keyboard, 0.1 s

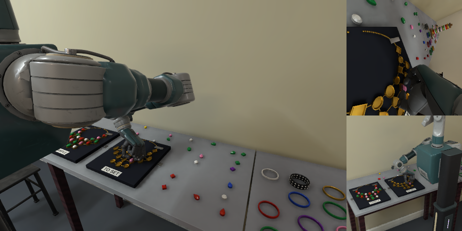R -188 467 617, -23 90 -38, 96 14 -24, 9, tips 17 29 106, 19 61 107, 6 44 66, -10 41 59, -22 40 54. Base. Camera 491, -1 39 92, 100 3 0

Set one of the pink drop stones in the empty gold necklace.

> d1 r4 s1 l2 z6 thumb 0 1 0 middle 0 -1 2
